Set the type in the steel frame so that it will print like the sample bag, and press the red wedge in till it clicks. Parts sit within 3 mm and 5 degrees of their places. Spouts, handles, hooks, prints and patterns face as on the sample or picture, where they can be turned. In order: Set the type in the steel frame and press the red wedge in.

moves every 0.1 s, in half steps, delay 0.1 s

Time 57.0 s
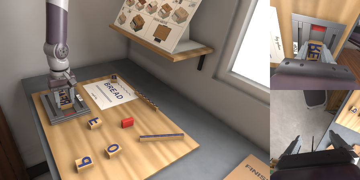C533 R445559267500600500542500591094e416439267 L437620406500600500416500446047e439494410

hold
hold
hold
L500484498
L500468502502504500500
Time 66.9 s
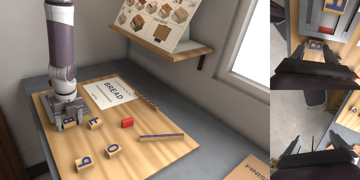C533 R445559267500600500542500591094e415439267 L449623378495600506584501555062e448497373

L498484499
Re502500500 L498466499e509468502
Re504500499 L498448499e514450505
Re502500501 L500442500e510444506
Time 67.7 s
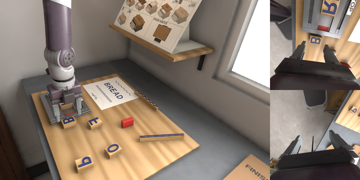C533 R445559267500600500542500591094e415439267 L449612378498600504584500555062e447485374

L496512499e496512509
Re500502500 L498516499500500498500e504518507
L498510499
hold
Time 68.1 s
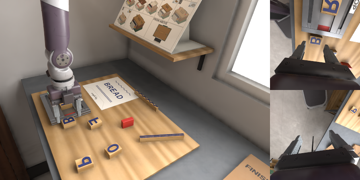C533 R445559267500600500542500591094e415439267 L449614378500600500584500554062e445488376

hold
L495506505
L492514510e507516519
L492522510
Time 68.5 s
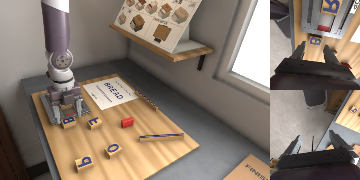C533 R445559267500600500542500591094e415439267 L449615379500600500584500554062e445489376

L493524504
Re502500500 L496522501e509524510
L498518499e513520509
L500510498500500500500
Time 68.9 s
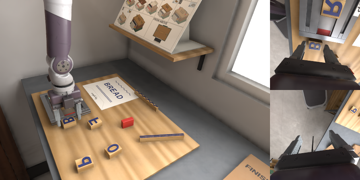C533 R445559267500600500542500591094e415439267 L448620380500600500584500554062e447494380

hold
hold
L498498499500500500471
hold
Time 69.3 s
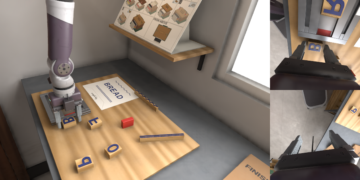C533 R445559267500600500542500591094e415439267 L448622380500600500584500554062e448495380

hold
hold
hold
hold
L498480499
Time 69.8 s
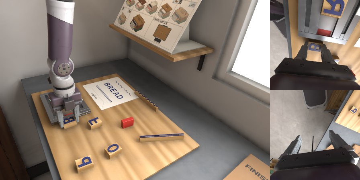C533 R445559267500600500542500591094e415439267 L448622380499600500584500554045e448495380

Re502500500 L497462503e504464509
L493444514
L488438532
L479456563
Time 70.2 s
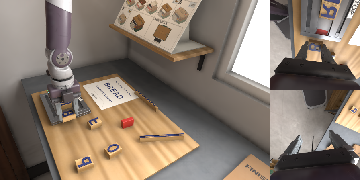C533 R445559267500600500542500591094e415439267 L447613382500600500584500554045e448488382

L470486584500500500500e461490574
L476512568e479514563
Re500502500 L487524536e490526535
L495518514
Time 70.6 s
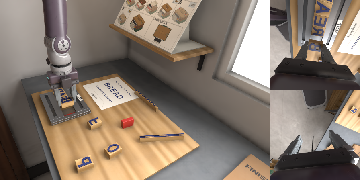C533 R445559268500600500542500591094e415439267 L442612397500600499584500554045e440484394

hold
hold
hold
L500510498
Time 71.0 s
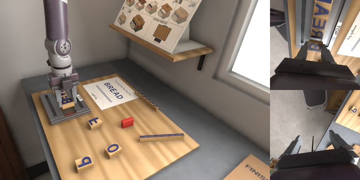C533 R445559267500600500542500591094e415439267 L442613398500600500584500554045e440486395

L501522498
L499524496500498498500
L498518499
L498514499500500500500
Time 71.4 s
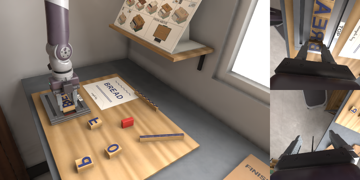C533 R445559267500600500542500591094e415439267 L442618397500600500584500555045e441490396

L498510499
L500504500
hold
hold
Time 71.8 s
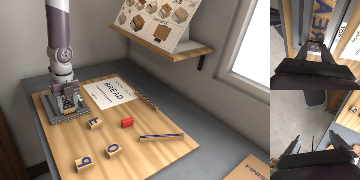C533 R445559267500600500542500591094e415439267 L442620397500600500584500554045e441493396

L498500499
L498504500
L497504503
L495500503
L497498503
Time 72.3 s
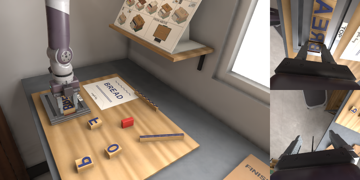C533 R445559267500600500542500591094e415439267 L442621398500600500584500554045e441494396

L498498500500500500514
hold
hold
hold
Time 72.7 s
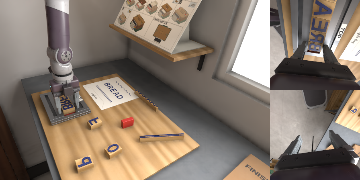C533 R445559267500600500542500591094e415439267 L442620398500600500584500554059e440494397

hold
hold
L498482499
L502466500501500498497
L527456508503500495500
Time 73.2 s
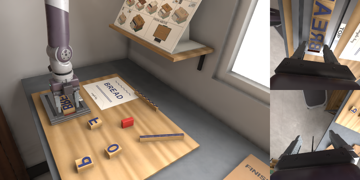C533 R445559267500600500542500591094e415439267 L442618398500600500584500554057e440492396

L555456515505498495496
L591470524506498492500
L618486534507500488496
L627494538507500486500
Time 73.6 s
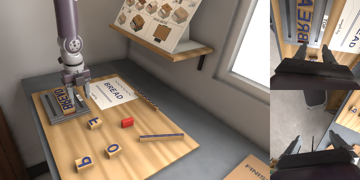C533 R445559267500600500542500591094e415439267 L457611402505600504583494555048e445485393

L629496537509500485495
L629496535511500485500
L631492535510498483495
L629492535508498483500
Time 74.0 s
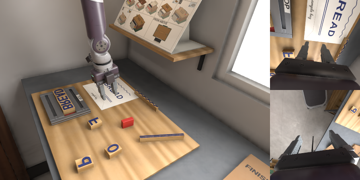C533 R445559267500600500542500591094e415439267 L485610411515598510582482554038e459487392

L627494536509500485497
L622498535509500485500
L611500531507498488500
L578504523506500490500
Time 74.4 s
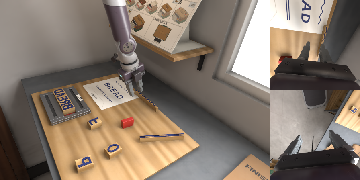C533 R445559267500600500542500591094e415439267 L512609418524596516579471554035e469492391

L545506513506500490500
L518504506
L502502501501500498497
L498498500500500498497
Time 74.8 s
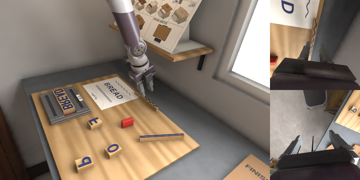C533 R445559267500600500542500591094e415439267 L521610420528594519578466553035e472498390

hold
L496498499500500500500
hold
L498498499
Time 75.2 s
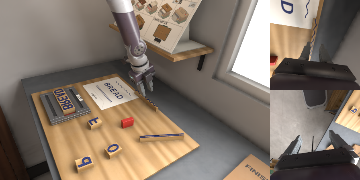C533 R445559267500600500542500591094e415439267 L521610421528594519578466553032e472498391

hold
hold
L496510501
L496522501
L496528501
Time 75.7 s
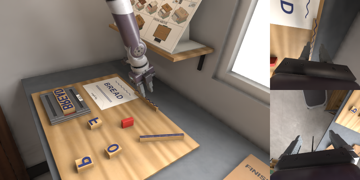C533 R445559267500600500542500591094e415439267 L521613421528594519578466553032e472499391

L498528500
L498526499
L497520497
L498510499
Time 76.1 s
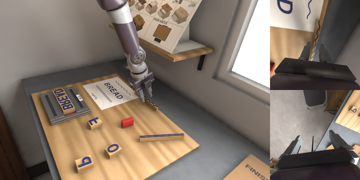C533 R445559267500600500542500591094e415439267 L521619421528594519578466553032e472506391

hold
L496498499
L498498499502500500468
L498498499
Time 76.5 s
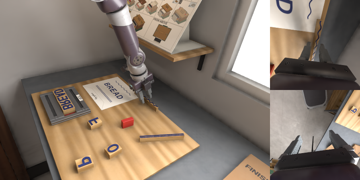C533 R445559267500600500542500591094e415439267 L521620421528594519578466553032e472507391

L498496499500500500500
hold
hold
hold
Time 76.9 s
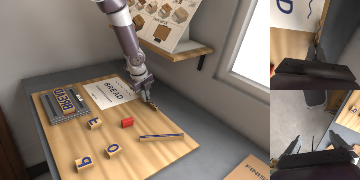C533 R445559267500600500542500591094e415439267 L521620421528594519578466553009e472508391

L498482499
L496464499
L477450498499500502500
L452446498495500505500
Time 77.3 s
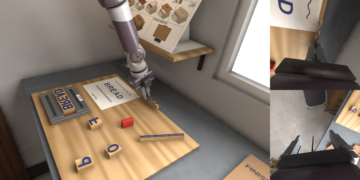C533 R445559267500600500542500591094e415439267 L521615421528594519578466553009e472504391

Re502500501 L425460497494500508500e490434525
Re500500502 L404480498495500512500e493446537
Re499500502 L388492498493502512500e484458543
Re498502500 L375498495489502513500e473468546
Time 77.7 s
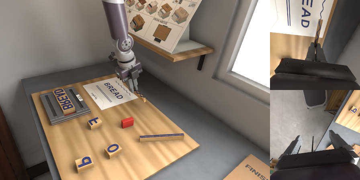C533 R445559267500600500542500591094e415439267 L504609421522596515580473554009e470490396

L367498495489502515500e460476547
L362498494489500515500e452478545
L362496494490500517500e446486547
L362496494490502517500e440490548
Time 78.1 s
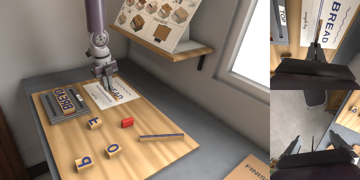C533 R445559267500600500542500591094e415439267 L476608420513599508582485555009e462484405

L369502494489502515500e438494547
L377508496491500515500e434506548
L402514498493500512500
L441520496
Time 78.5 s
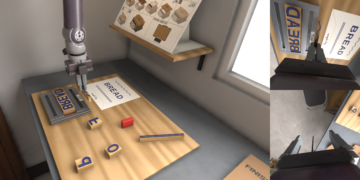C533 R445559267500600500542500591094e415439267 L449610419503600501584497555009e448483416

L472518497499502504500
hold
hold
hold
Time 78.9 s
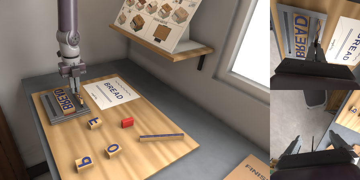C533 R445559267500600500542500591094e415439267 L444613419500600500584500554009e444486419

L498500499
L496504499
L496514499500498500500
L498520499
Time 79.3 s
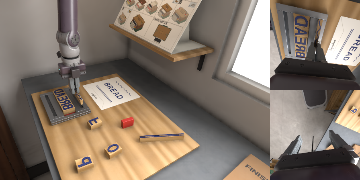C533 R445559267500600500542500591094e415439267 L444614419500600500584500554009e444487419

L498518500
L498514499
L500512500
L500508498
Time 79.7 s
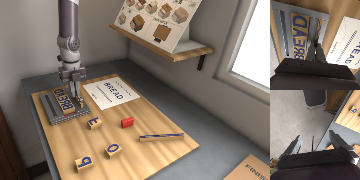C533 R445559267500600500542500591094e415439267 L444618419500600500584500554009e444491420

hold
hold
hold
L498504500
L498508500500500500514
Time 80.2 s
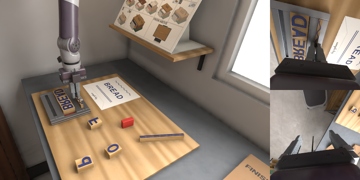C533 R445559267500600500542500591094e415439267 L444619419500600500584500554009e444492420

L500506498
L500504498
hold
hold
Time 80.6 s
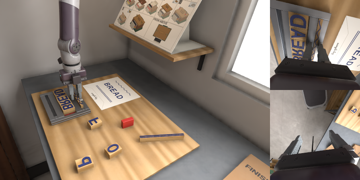C533 R445559267500600500542500591094e415439267 L444620419500600500584500554023e444494420

hold
L498482499
L501468498
L519460487500492500500
L542460471500482500500
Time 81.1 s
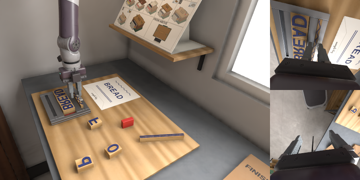C533 R445559267500600500542500591094e415439267 L444617419500600500584500554023e444490419

L573472453500472500500
L594488441500466500500
L603496434500464500500
L604498432500462500500
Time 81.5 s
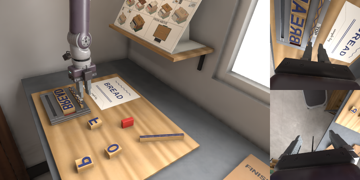C533 R445559267500600500542500591094e415439267 L459611410500600500572500569023e458485408

L604500432500460500500
L605500434500462500503
L605498434500462500500
L609498435502462500500
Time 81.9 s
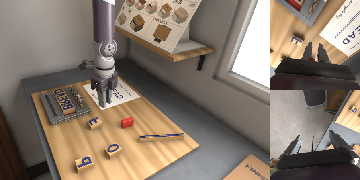C533 R445559267500600500542500591094e415439267 L482612395500600500550500587026e473486390

L609498433501460498500
L606500432500460498500
L606500432500460498500
L607500433500462498500
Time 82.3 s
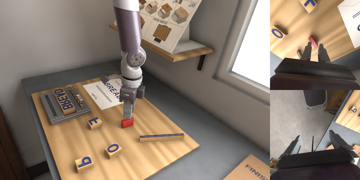C533 R445559267500600500542500591094e415439267 L505612381499600501523500597026e481489373

L602500437500466498500
L588502442500470498500
L562508459500478498500
L535512477500484498500
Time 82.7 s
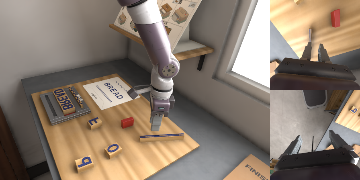C533 R445559267500600500542500591094e414439267 L527612367499600501497499600026e485500361

L514508490
hold
L498498500
hold
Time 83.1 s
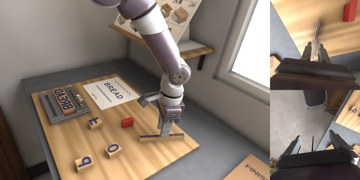C533 R445559267500600500542500591094e414439267 L532614364500600500490500600026e485505359

L498500500
L498508500500498500500
L500516502500496500500
L500520502
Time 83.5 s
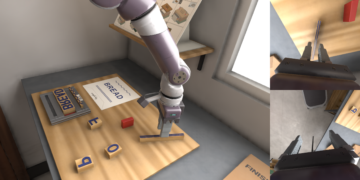C533 R445559267500600500542500591094e415439267 L532615364500600500490500599026e485507359

L498522500500498498500
L498520500
L498518500
hold
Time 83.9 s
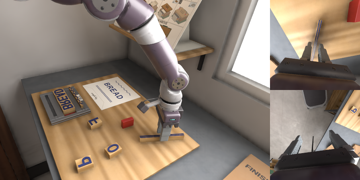C533 R445559267500600500542500591094e414439267 L532620365500600500488500599026e484513360

hold
L498496499
L498498499500500500474
hold
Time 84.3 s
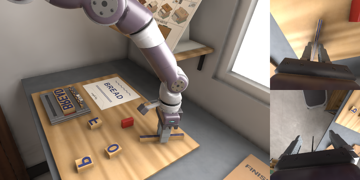C533 R445559267500600500542500591094e414439267 L532621365500600500488500599026e484514360

hold
hold
hold
hold
L498480499
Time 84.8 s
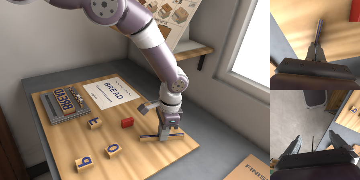C533 R445559267500600500542500591094e414439267 L532621365500600500488500599009e483515360

L494462500500498500500
L481446505500490500500
L458440513500478500500
L422454526500460502500
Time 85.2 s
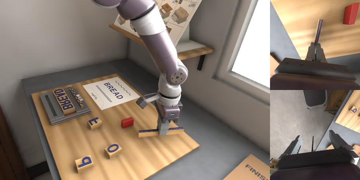C533 R445559267500600500542500591094e414439267 L530613366501600500483500599009e485506360

L392476538500446502500
L377490544500438502500
L373494545500436502500
L373496543500434502500
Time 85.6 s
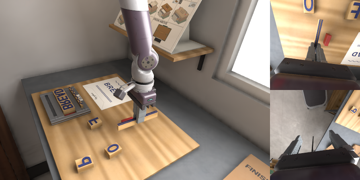C533 R445559267500600500542500591094e415439267 L507609374501600500446500584009e482488367

L373498543500434502500
L373498543500434502500
L373498543500434500500
Re498500500 L375498542500434500500e461498582
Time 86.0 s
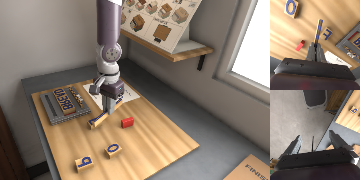C533 R445559267500600500542500591094e415439267 L481609384500600500413500549009e476483379

L375498542500436502500
L375498544500436502500
L375498544502434501500
L373498543502434501500
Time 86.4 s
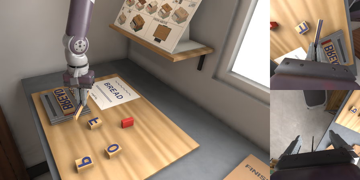C533 R445559267500600500542500591094e414439267 L454609393501600499400501503009e465483398

L375500542500436502500
L382504540500440502500
L398512536502446501500
L429520522502462501500
